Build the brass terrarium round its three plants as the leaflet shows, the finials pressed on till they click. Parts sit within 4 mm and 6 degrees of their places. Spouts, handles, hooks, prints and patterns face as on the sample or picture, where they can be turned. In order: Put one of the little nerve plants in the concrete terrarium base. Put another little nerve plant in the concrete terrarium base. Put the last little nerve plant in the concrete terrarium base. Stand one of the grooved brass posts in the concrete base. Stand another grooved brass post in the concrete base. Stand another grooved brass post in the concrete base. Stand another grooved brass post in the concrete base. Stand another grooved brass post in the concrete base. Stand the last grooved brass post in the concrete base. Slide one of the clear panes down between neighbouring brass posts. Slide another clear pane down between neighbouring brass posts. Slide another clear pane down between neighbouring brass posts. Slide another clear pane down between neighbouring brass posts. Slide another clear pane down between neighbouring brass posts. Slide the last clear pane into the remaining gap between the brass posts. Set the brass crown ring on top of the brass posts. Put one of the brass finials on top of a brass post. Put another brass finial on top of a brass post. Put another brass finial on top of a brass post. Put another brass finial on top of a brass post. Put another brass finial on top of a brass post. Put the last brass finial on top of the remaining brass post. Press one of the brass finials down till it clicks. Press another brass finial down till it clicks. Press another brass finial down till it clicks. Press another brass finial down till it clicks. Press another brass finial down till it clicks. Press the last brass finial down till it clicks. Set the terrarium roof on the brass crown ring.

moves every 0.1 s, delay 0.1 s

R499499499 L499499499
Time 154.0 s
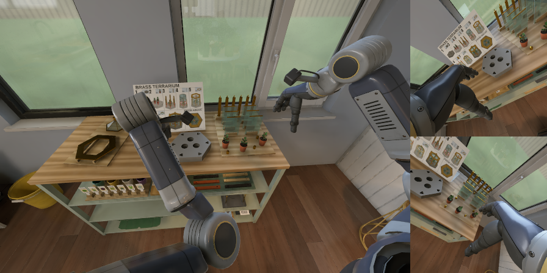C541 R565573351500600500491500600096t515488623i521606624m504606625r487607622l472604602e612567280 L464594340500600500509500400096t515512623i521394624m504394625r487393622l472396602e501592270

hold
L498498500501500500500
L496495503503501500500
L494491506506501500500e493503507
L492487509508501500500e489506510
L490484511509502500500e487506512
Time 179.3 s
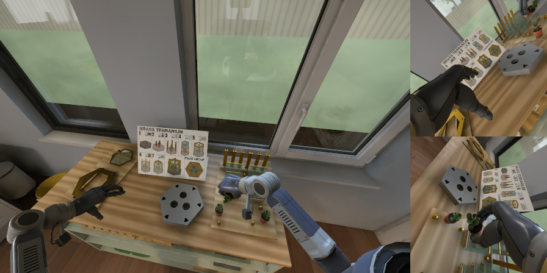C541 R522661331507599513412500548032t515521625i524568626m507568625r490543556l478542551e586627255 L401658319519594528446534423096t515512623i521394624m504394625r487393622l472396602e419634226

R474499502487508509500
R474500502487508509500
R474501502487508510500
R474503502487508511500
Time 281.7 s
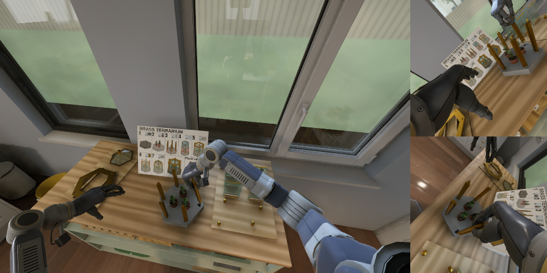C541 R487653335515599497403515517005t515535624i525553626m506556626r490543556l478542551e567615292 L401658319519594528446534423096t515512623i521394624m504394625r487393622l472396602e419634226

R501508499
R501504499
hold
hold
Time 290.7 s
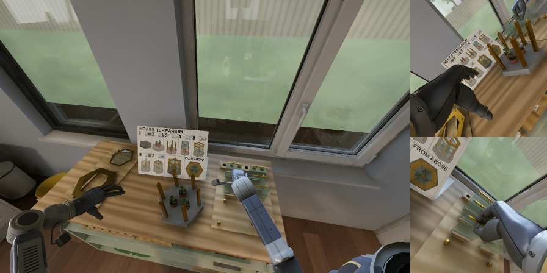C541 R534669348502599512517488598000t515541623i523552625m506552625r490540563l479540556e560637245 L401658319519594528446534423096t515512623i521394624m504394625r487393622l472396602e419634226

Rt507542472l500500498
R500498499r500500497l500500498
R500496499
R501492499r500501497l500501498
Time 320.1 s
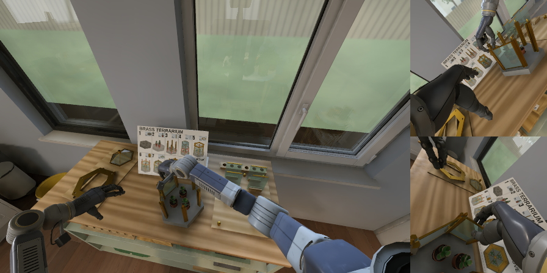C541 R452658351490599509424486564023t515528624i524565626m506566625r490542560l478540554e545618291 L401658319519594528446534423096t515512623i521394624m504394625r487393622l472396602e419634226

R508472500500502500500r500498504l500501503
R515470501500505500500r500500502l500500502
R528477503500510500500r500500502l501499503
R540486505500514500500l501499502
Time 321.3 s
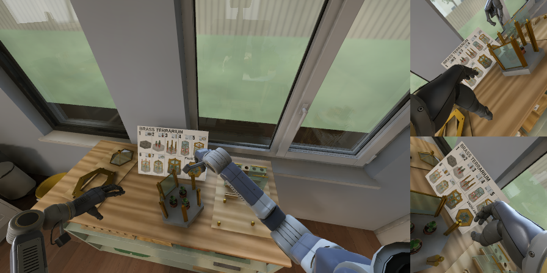C541 R499645358496599513470487595024t516527624i524566626m506566625r490540566l479539560e562628275 L401658319519594528446534423096t515512623i521394624m504394625r487393622l472396602e419634226

R550507506500518499500
R549509507500518499500
R547511506500517500500
R544513505500515500500e505504489
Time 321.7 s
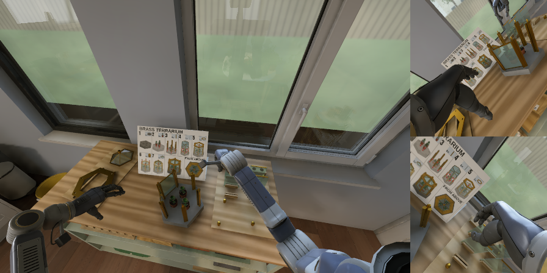C541 R518648360499599512494488599024t516527624i524566626m506566625r490540566l479539560e564631269 L401658319519594528446534423096t515512623i521394624m504394625r487393622l472396602e419634226

R537515504500513499500
R529516503500510499500
R518515502500506500500
R509514500500503500500
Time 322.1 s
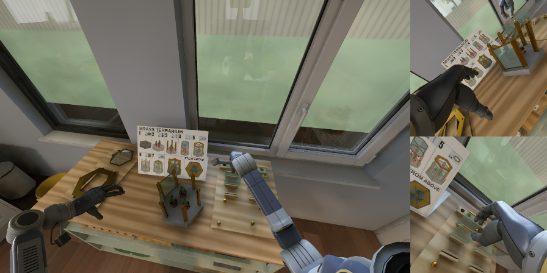C541 R535656363502599512515488598024t516527624i524566626m506566625r490540566l479539560e564633263 L401658319519594528446534423096t515512623i521394624m504394625r487393622l472396602e418633226

R504509500
R502504499500501500500
R501501499
hold
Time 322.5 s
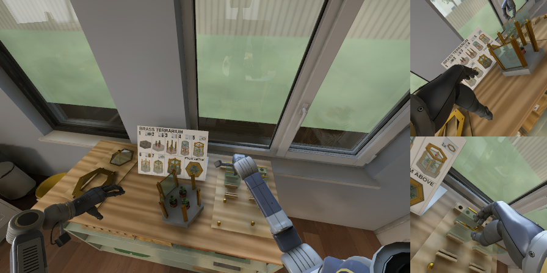C541 R537659363502599512517488598024t516527624i524566626m506566625r490540566l479539560e564633262 L401658319519594528446534423096t515512623i521394624m504394625r487393622l472396602e419634226

hold
hold
hold
R500499499
hold
R500500499
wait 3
R500504499t499505500i500494500m500495500
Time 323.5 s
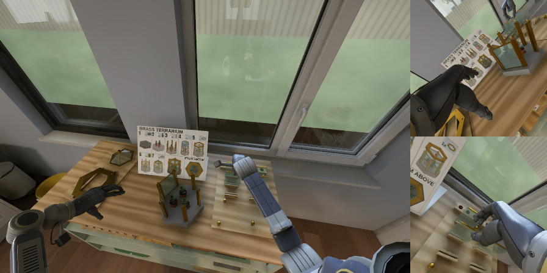C541 R536659363502599512517488598024t516527624i524566626m506566625r490540566l479539560e564633263 L401658319519594528446534423096t515512623i521394624m504394625r487393622l472396602e419633226

R500509500
R501516500i500494500m500495500
R501520499t500504500i500494500m500495500
R501517499t500504500i500494500m500495500
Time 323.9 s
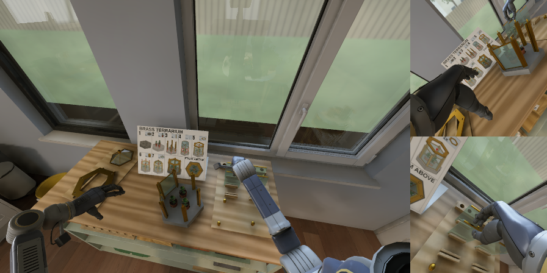C541 R536666363502599512517488598012t515532624i524559626m506560626r490540566l479539560e563634261 L401658319519594528446534423096t515512623i521394624m504394625r487393622l472396602e419634226

R501511499t500504500i500494500m500494500
R501506499t500504500i500494499m500494499
Rt500504500m500494499
Rt500504500m500496500
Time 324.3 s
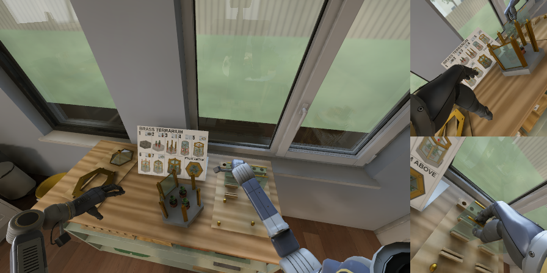C541 R537669363502599512517488598002t515536624i524553626m506554625r490540566l479539560e563634260 L401658319519594528446534423096t515512623i521394624m504394625r487393622l472396602e419634226

Rt501509497i499495498m500497498r500501499l500500499
R500499499t503526488i496487494m499489493r500500498l500500498
Rt506540475i494479489m498482487r500500497l500500497
Rt507542472i493477487m497480486r500500497l501500497
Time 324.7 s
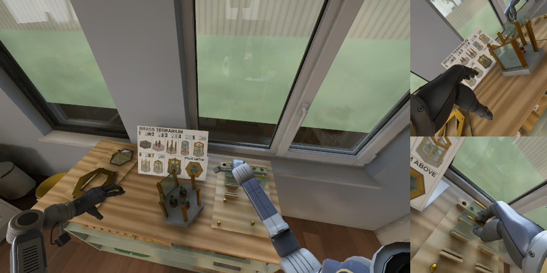C541 R536669363502599512517488598000t515539624i523552625m507552624r490540565l479539558e563634260 L401658319519594528446534423096t515512623i521394624m504394625r487393622l472396602e419634226

Rt507542473i494476487m497479486r500500497
Rr500500497l501501498
R501498499r500500497l500500498
R501496499r500500497l500500498
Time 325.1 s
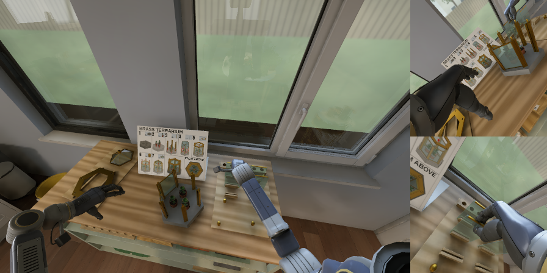C541 R536669363502599512517488598000t515540623i523551625m506552624r490540561l479540555e563634260 L401658319519594528446534423096t515512623i521394624m504394625r487393622l472396602e419633226

R501491499r500501497l500500498
R501486499
R500478499r500501498l500501498
R499470498
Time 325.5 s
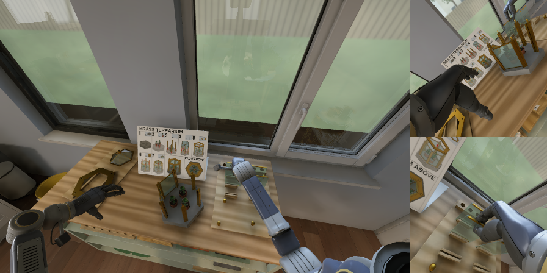C541 R536663363502599512517488598000t515540623i523551625m506552624r490541558l479540553e563634261 L401658319519594528446534423096t515512623i521394624m504394625r487393622l472396602e419634226

R496462496e506494513
R490458492r500501499l500501499e506492516
R483456488
R475457483500499501500
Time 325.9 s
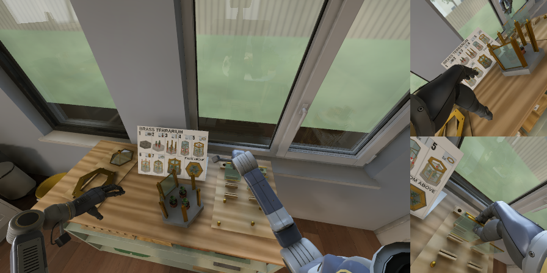C541 R532646360502599512517488598000t515540623i523551625m506552624r490541556l478542551e565631267 L401658319519594528446534423096t515512623i521394624m504394625r487393622l472396602e419634226

R469460478r499502499
R465464475500500501500
R462468474
R460472473500500501500
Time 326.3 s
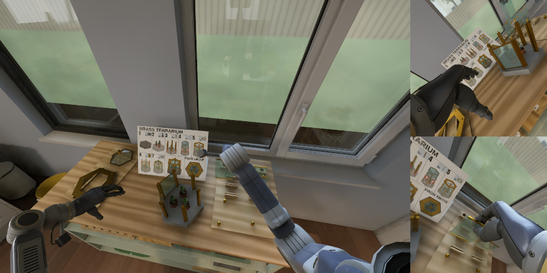C541 R517630350501599513516488598000t515540623i523551625m506552624r490543556l478542551e561628276 L401658319519594528446534423096t515512623i521394624m504394625r487393622l472396602e419634226

R459475472500500502500e482488525
R458477471
R457479470499500501500
R457481470499500501500
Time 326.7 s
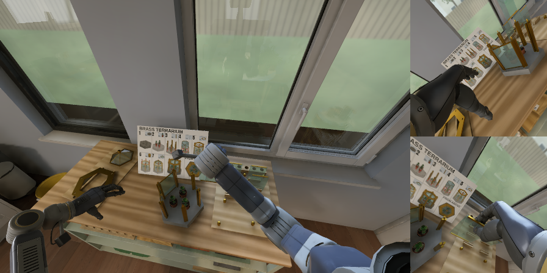C541 R498620338499599513517488598000t515540623i523551625m506552624r490543556l478542551e551622286 L401657319519594528446534423096t515512623i521394624m504394625r487393622l472396602e419633226

R463484474500500502500e466492507
R469488479e455505484
R473491480500500501500e447512467
R469495476e449509464
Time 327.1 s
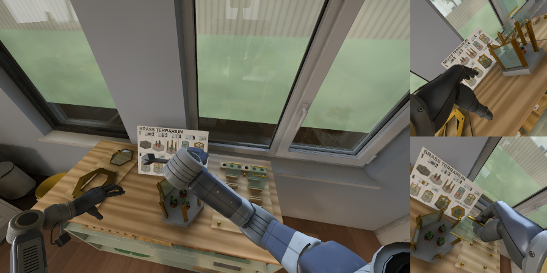C541 R483614328497599513518488598000t515540623i523551625m506552624r490543556l478542551e531623281 L401658319519594528446534423096t515512623i521394624m504394625r487393622l472396602e419634226

R463497473500500501500e456503468
R465503475e469501473
R473511480501500501500e485503481
R484516488
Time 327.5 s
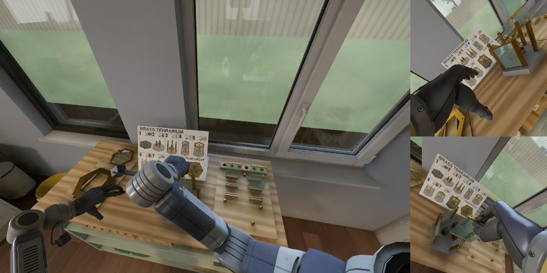C541 R469616319496599513518488598000t515540623i523551625m506552624r490543556l478542551e518624270 L401658319519594528446534423096t515512623i521394624m504394625r487393622l472396602e419634227

R494516494
R499511497
R501507498
hold
